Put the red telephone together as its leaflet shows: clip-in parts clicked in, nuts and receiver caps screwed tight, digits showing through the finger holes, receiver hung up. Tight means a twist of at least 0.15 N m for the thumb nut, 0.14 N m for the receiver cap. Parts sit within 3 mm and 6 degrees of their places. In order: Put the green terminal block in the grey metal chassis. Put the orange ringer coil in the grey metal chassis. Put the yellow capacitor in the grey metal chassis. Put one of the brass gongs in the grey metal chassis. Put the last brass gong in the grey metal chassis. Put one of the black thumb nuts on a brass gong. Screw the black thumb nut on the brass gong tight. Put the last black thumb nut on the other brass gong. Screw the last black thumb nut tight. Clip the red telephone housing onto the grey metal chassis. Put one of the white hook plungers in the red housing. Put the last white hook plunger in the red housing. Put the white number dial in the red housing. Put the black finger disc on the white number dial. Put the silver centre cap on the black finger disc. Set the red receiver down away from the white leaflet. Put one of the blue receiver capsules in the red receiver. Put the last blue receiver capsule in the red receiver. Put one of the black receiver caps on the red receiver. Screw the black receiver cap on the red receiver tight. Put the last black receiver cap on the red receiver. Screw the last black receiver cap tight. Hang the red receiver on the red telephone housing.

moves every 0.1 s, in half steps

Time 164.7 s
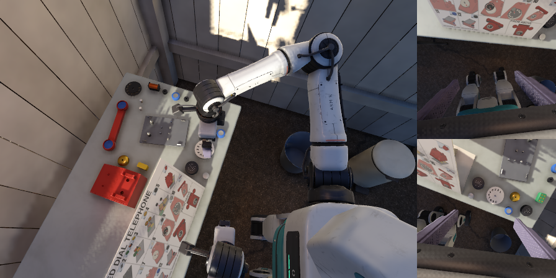C569 R501697330500600500510500600128e571626358 L509697240500600500510500600128e491630167

hold
R500502500
R503508500500498500500
R506518499498494499500e501528511
R508530499496492499500e506548518
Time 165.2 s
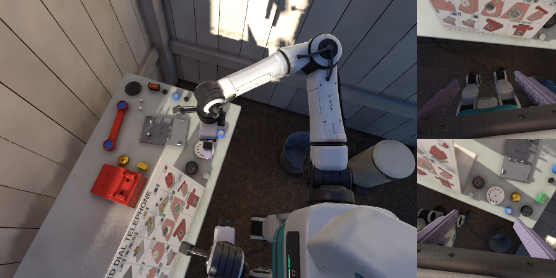C569 R502698330500600500508500600128e571629359 L509697240500600500510500600128e491630167

R514542501496490499500e508562519
R520550503496490499500e515576520
R525554507496492502500e528584517
R530558514496494502500e536590513
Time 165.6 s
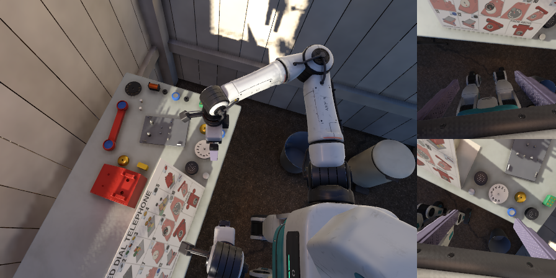C569 R506709331500600496501504600128e575645363 L509697240500600500510500600128e491630167

R533558519e542592505
R541556525499500502500e551588497
R546550529502504501500e559576490
R552546534504508501500e566566484
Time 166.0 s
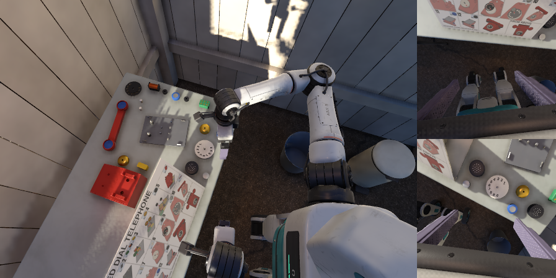C569 R514720335499600494500506600128e587664362 L509697240500600500510500600128e491630167

R552538534506510499500e559556480
R549532531507510498500e552542480
R543524526505510497500e541532481
R531516519504508498500e530518485
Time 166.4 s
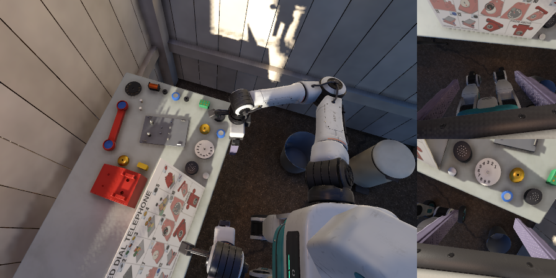C569 R526728343499600499508501600128e599675358 L509697240500600500510500600128e492630167

R517508511
R508504503
R502500501501500498500
hold
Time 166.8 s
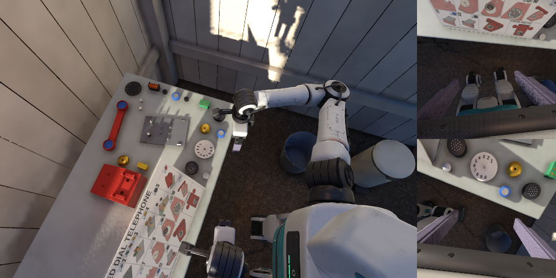C569 R528729345500600500510500600128e601676357 L509697240500600500510500600128e491630167

R498500499
R502502504500504500500 L500496500
R518506522500518500500 L500478500
R535510543500536500500 L500462500
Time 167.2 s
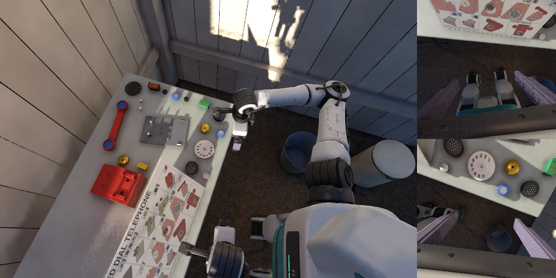C569 R529730346500600500513500599128e603677356 L509696240500600500510500600128e492630167

R545514553500552500500 L502454501
R546516557500562500500 L500458500
R545516556500564500500 L500476500
R540514552500564500500
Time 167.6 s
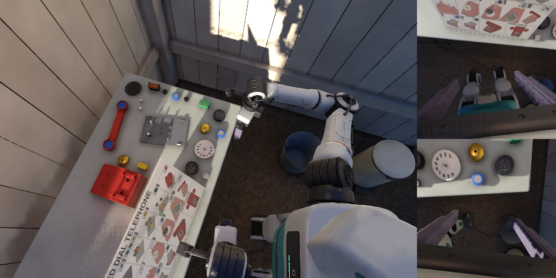C569 R539733359500600500556501583128e612685349 L509687240500600500510500600128e493626167

R539514551501564498500
R538514548501564498500
R538514548501566498500
R537516547500566500500
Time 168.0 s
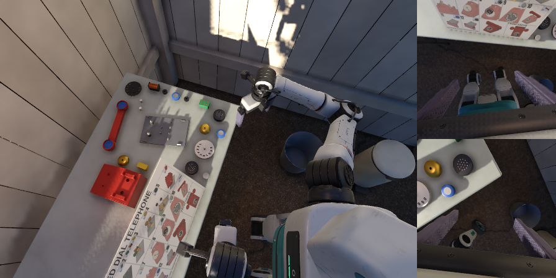C569 R548736370500600500589500545128e616689344 L509687240500600500510500600128e493626167

R538520548500564500500
R540524550501564498500
R539530551501564498500
R540536550501562498500
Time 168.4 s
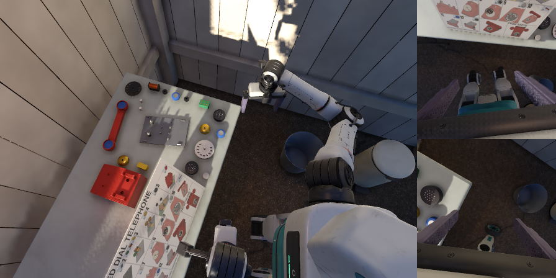C569 R555741379500600499600500503128e617692341 L509687240500600500510500600128e493626167

R532544541502552501500
R522544527502540501500
R510528513501522498500
hold
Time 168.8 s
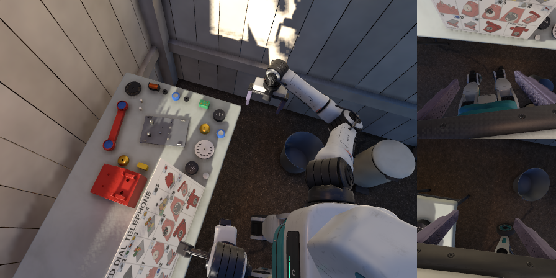C569 R562750387500600499594500467128e618695339 L509687240500600500510500600128e493626167

hold
R500498500
hold
hold
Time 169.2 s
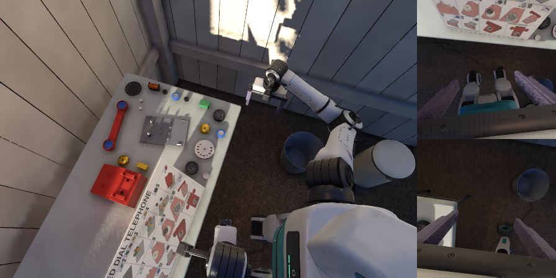C569 R562750387500600500594500467128e618695339 L509687240500600500510500600128e493626167

B504500497
B515500489
B530499478
R497502500 B544499469
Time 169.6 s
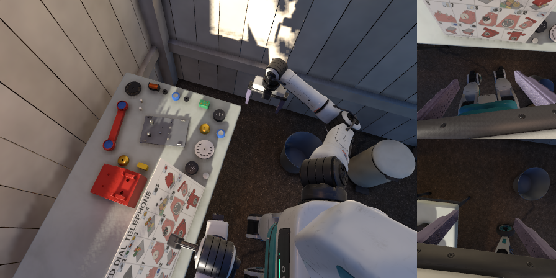C569 R561750389500600500593500463128e615695338 L501687245500600500514500599128e485626171

R499502502 B553498463
B557498459
B557498458
B553498461
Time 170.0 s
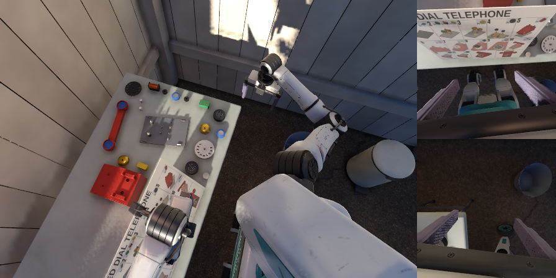C569 R557750394500600500588500453128e605695337 L482687257500600500525500597128e455626187

B545498467
B534499476
B520500486
R501500498 L504498497 B507500498
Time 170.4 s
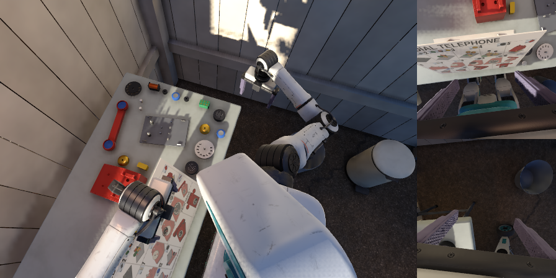C569 R554750398500600499584499446128e598695338 L468687267500600500532500595128e437626199

B502500514
R500498500 B506500532
R495498502 B512501548
R493500501 L494502499 B516501558
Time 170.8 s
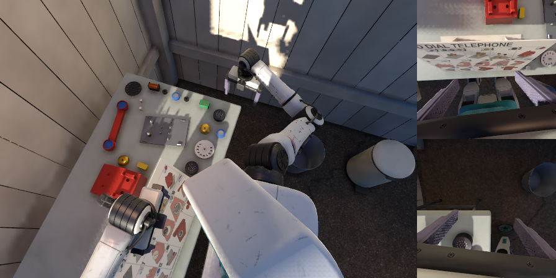C569 R533750399500600500590500456128e586695343 L463687260500600500522500598128e438626192

R497500498 B517501562
B516501559
B513501551
B510500537
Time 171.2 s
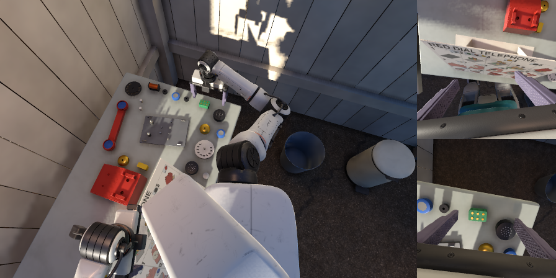C569 R498750397501600500596499471128e559695352 L453687248500600500505500600128e440626176

R502500501 B505500519
R503500503
R504500501 L503500503
R503500500 L501500501
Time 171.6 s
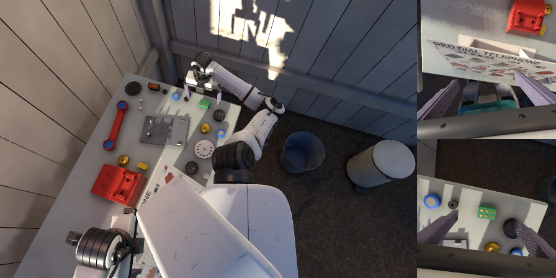C569 R495750397500600500596500473128e554695353 L453687247500600500503500600128e441626173

hold
hold
hold
R500498500500500500460
R502488504500500500460
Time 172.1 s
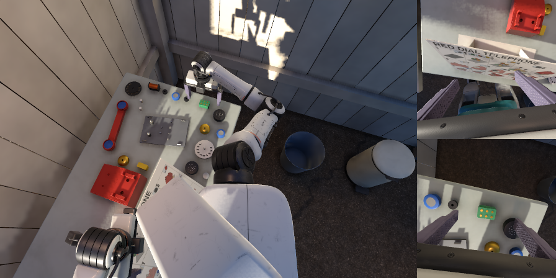C569 R495750397500600500596500473128e554695352 L452687247500600500503500600128e441626173

R503482506500500500460
R503496503
R501514501
R500514500500502500460
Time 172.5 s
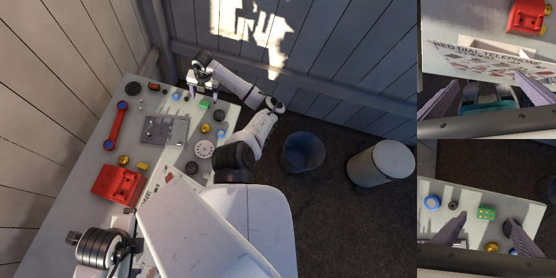C569 R496750398500600500596500473078e554694353 L452687247500600500503500600128e441626173

R500506500501502501479
hold
hold
hold
hold
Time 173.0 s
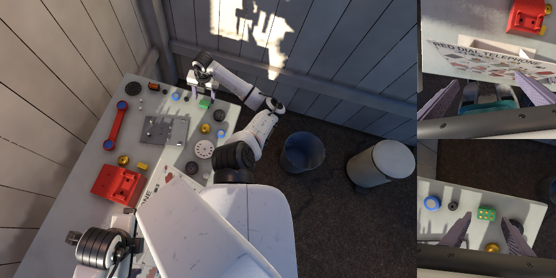C569 R496750398500600500596500472068e555695352 L452687247500600500503500600128e441626173

R499522499499498499500
R499542499
R500544500
R500534500
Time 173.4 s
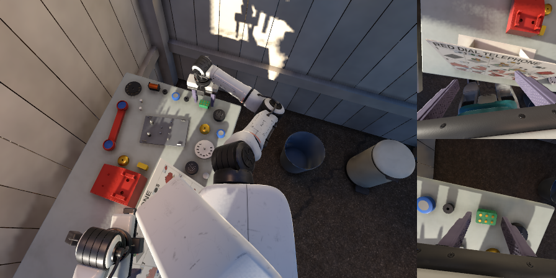C569 R496757397500600499596499473068e554696352 L452687247500600500503500600128e441626173

R500526500
R500520500
hold
hold
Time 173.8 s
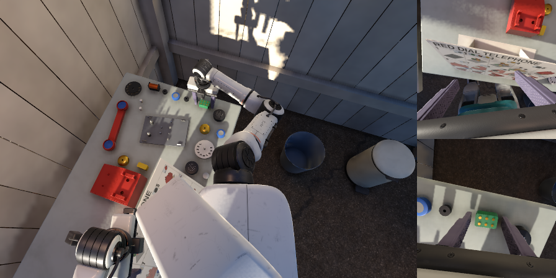C569 R496761397500600500596500473068e554696351 L452687247500600500503500600128e441626173

R500500500500500500460
R500500500500500500460
R500500500500500500460
hold
R500500500500500500460
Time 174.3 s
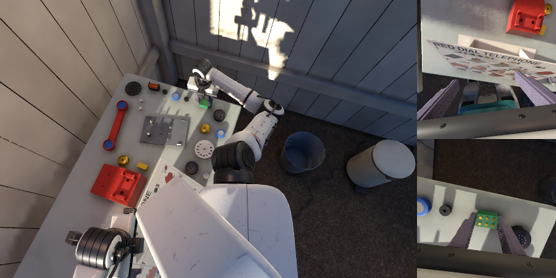C569 R496761397500600500596500473047e554696351 L452687247500600500503500600128e441626173

R500500500500500500490
R500500500500500500490
R500500500500500500490
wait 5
R494472495500506500500e497502500
R484446485500518500500
R461444462500538500500e489494512
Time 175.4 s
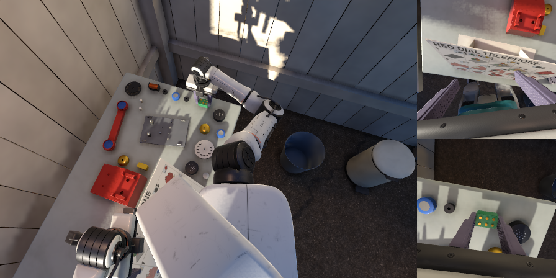C569 R494755396500600500594500467047e554697351 L452687247500600500503500600128e441626173

R441456443500554500500e487480523
R433470434500564500500e481478526
R433480431499568501500e477478528
R434486432499570501500e469486526
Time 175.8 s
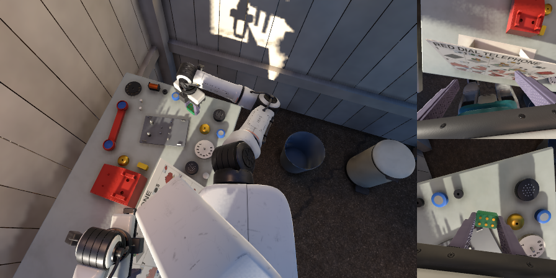C569 R482748384500600501575500433047e550692357 L452687247500600500503500600128e441626173

R436490437499570501500e465484527
R433492437499570501500e458484529
R433496434499570501500e452474532
R429504430497568503500e442476531
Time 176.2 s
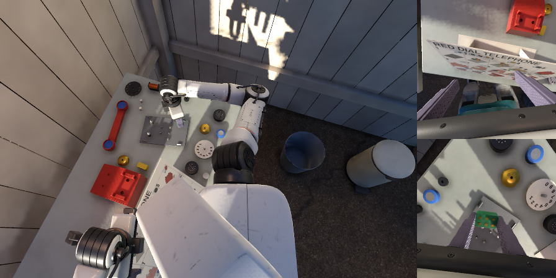C569 R468746370500600501531500405047e540688363 L452687247500600500503500600128e441626173

R430516431497564503500
R451532450499546501500
R473542473499526501500
R488534489499512501500
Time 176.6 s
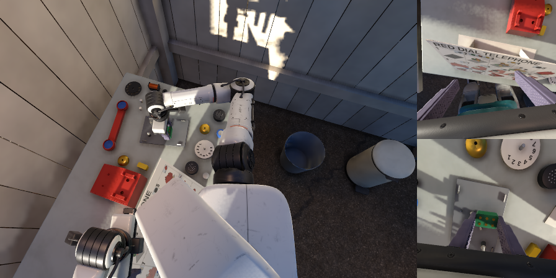C569 R455753357500600500490500400047e530686367 L452687247500600500503500600128e441626173

R494516497499506501500
hold
hold
hold
R501506499
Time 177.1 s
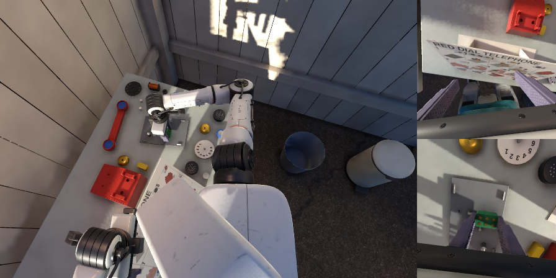C569 R455755357500600499487499401047e529687367 L452687247500600500503500600128e441626173

R501512499
R500516500501500501500
R499516499
R500514500
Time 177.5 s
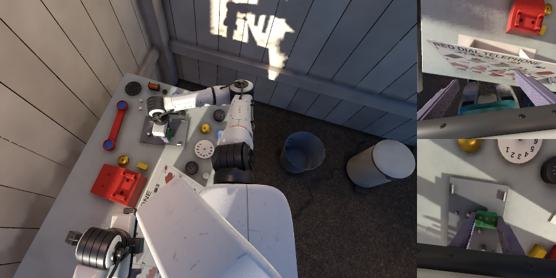C569 R455757357499600500488500401047e530688366 L452687247500600500503500600128e441626173

R500516500
R500518500
hold
hold
R500502500
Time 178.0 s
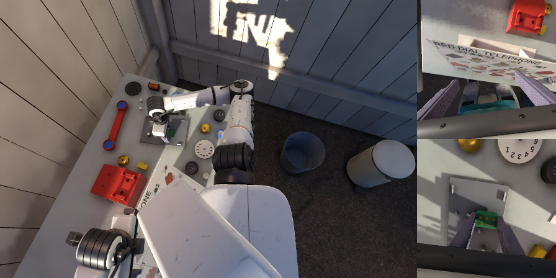C569 R455757357499600500488500401047e529688366 L453687247500600500503500600128e441626173

R500484500
R500468500
R501462499501492499500
R500476500500456497500
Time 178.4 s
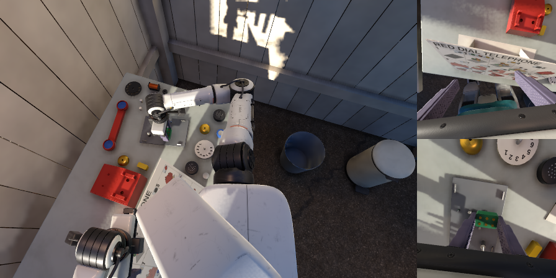C569 R455752356499600500490500401047e529686367 L452687247500600500503500600128e441626173

R499492501499418499500
R500500500500400500500
R500498500500398500500
R500498500500398500500
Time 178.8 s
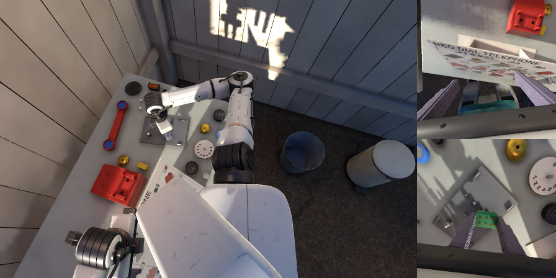C569 R455751357500600500547500412047e528679370 L452687247500600500503500600128e441626173

R500500500500396500500
R500500500500396500500
R500500500500396500500
R500500500499398499500
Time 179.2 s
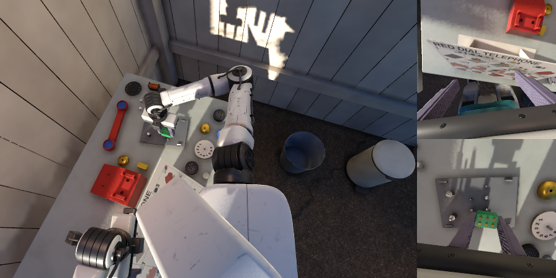C569 R454751357500600500596500471047e528675371 L452687247500600500503500600128e441626173

R500500500500398500500
R500500500500396500500
R500498500500396500500
R500498500500396500500
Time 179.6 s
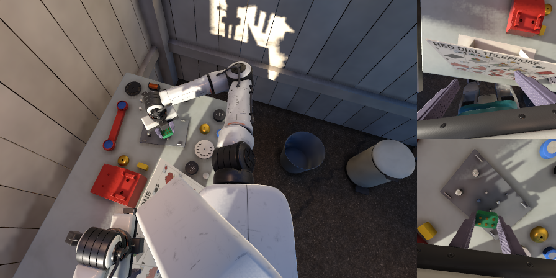C569 R454751357500600500583500556047e527672372 L452687247500600500503500600128e441626173

R500500500500396500500
R500500500500398500500
R500502500500404500500
R499512501500440500500
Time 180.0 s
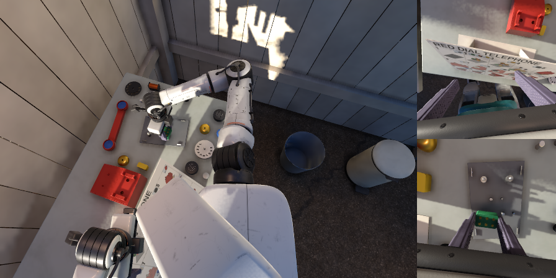C569 R454751356500600500522500598047e526670373 L452687247500600500503500600128e441626173

R500522500
R500526500500496500500
R500524500
R500514500
